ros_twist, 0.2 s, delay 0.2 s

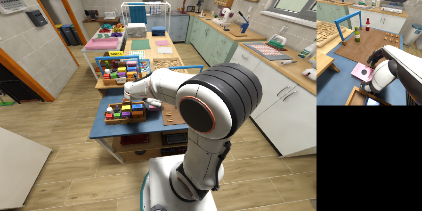R 569 129 104, 46 13 -88, 7 -99 -11, 80, tips 21 16 177, 34 117 178, 9 117 178, -14 57 94, -31 55 85. Base. Camera 18 149 686, 64 -7 -76, -11 -99 0

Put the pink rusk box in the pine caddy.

twist: {linear: {x: -0.016, y: -0.028, z: -0.070}, angular: {x: -0.01, y: -0.04, z: -0.12}}
gripper: {position: 0.080}
thumb: {thumb_x: 0.000, thumb_y: 0.000, thumb_z: 0.000}
index: {index_x: 0.000, index_y: 0.000, index_z: 0.000}
middle: {middle_x: 0.000, middle_y: 0.000, middle_z: 0.000}
ring: {ring_x: 0.000, ring_y: 0.000, ring_z: 0.000}
little: {little_x: 0.000, little_y: 0.000, little_z: 0.000}
cmd_vel: {linear: {x: 0.000, y: 0.000}, angular: {z: 0.00}}
